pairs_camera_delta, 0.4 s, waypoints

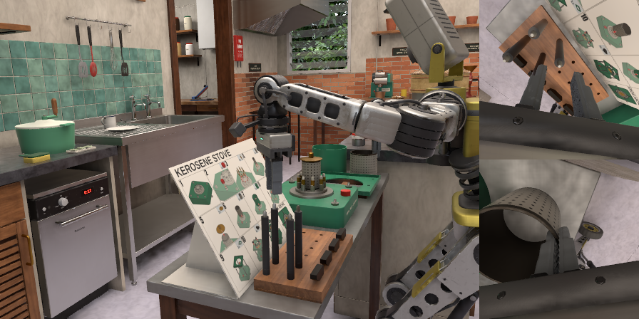R 579 -20 1750, 4 98 20, 100 -5 4, 3. L 75 59 900, 4 98 19, -21 -18 96, 32. Base. Camera 1207, -4 -98 -20

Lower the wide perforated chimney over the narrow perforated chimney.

R: position x=-12 y=-38 z=-23 grip=-3 | L: position x=+0 y=+0 z=+0
